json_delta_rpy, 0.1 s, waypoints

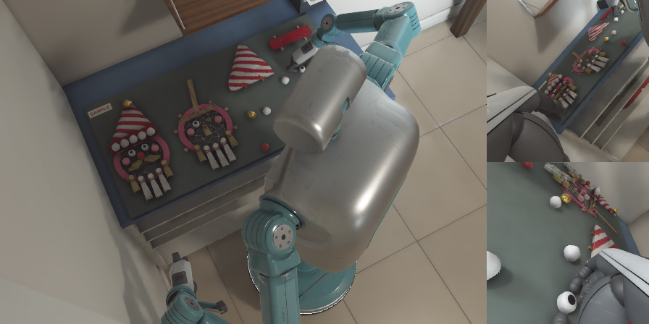R 332 -460 5, 0 1 -100, 62 79 1, 20, tips 17 22 106, 17 71 107, 6 44 74. L 179 410 281, 0 0 -100, -77 64 0, 96, tips 15 12 123, 21 -106 124, 4 -106 125. Base. Camera -78 497 1553, 23 -32 -92, -84 -55 -2

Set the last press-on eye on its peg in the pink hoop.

{"right": {"position": {"x": -0.8, "y": -0.7, "z": -1.0}, "rotation": {"roll": 0.0, "pitch": 0.2, "yaw": 0.3}, "grip": 0.15, "thumb": {"thumb_x": 0.0, "thumb_y": 5.0, "thumb_z": 0.0}, "index": {"index_x": 0.0, "index_y": -5.0, "index_z": 0.0}, "middle": {"middle_x": 0.0, "middle_y": 0.2, "middle_z": -0.5}}, "left": {"position": {"x": 0.3, "y": 0.1, "z": -0.2}}, "base": {"forward": -0.1, "left": -0.1, "turn_left": 0.0}}
